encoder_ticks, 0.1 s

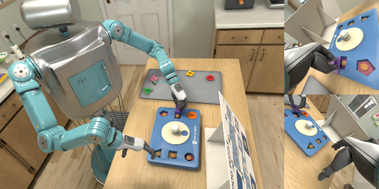R joints 47 13 -31 90 41 -84 -8, 542 -74 162, 0 0 -100, 70 71 0, 96, tips 15 -12 123, 21 106 124, 4 106 125. L joints 13 48 -20 118 33 -71 28, 443 292 80, 0 1 -100, -99 13 0, 7, tips 16 -35 124, 24 -56 125, 6 -58 125. Torso joints 402. Base. Camera 931 -263 883, -60 41 -68, 66 74 -14
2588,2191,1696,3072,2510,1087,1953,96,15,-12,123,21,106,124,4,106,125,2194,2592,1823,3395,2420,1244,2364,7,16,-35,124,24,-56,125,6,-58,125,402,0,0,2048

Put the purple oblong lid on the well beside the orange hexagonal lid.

2588,2191,1696,3072,2511,1087,1953,96,15,-12,123,21,106,124,4,106,125,2211,2567,1792,3367,2420,1268,2330,0,17,-48,119,23,-50,123,6,-50,122,402,0,0,2048
